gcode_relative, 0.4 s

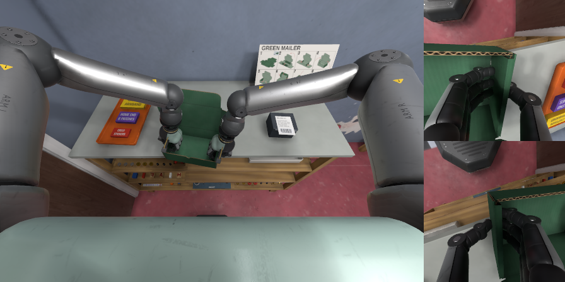R 440 -27 865, 4 17 -99, 20 96 17, 4, tips 0 -11 142, 23 10 144, 0 10 144, -23 10 144. L 495 197 859, 6 24 -97, 21 94 25, 4, tips 0 15 145, 23 -7 143, 0 -7 143, -23 -7 143. Base. Head 0 57. Camera 125 -1 1465, 54 0 -84, 0 -100 0

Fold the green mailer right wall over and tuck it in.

T1 G91 G1 X-0.5 Y-2.8 Z9.5 A15.8 B-3.2 C-0.4 S0.3
T1 M100 (thumb) 0.0 -1.3 1.9
T1 M100 (index) 0.0 -4.2 -1.8
T1 M100 (middle) 0.0 -2.5 -0.8
T1 M100 (ring) 0.0 -2.5 -0.9
T2 G91 G1 X0.0 Y0.0 Z0.0 A0.0 B0.0 C0.0 S0.0
